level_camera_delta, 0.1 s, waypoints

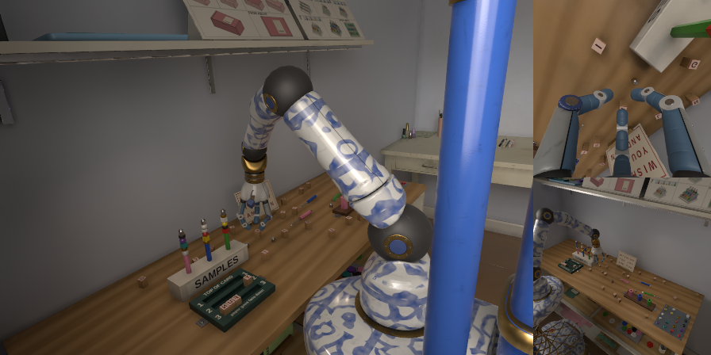R -76 461 919, -8 100 5, -81 -10 58, 30, tips 0 -23 147, 20 11 147, -20 12 147. Base. Camera 546, -3 32 95, 100 9 0

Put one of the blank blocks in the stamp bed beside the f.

R505507533501520501499t500500500i500499500m500499500 B500501500
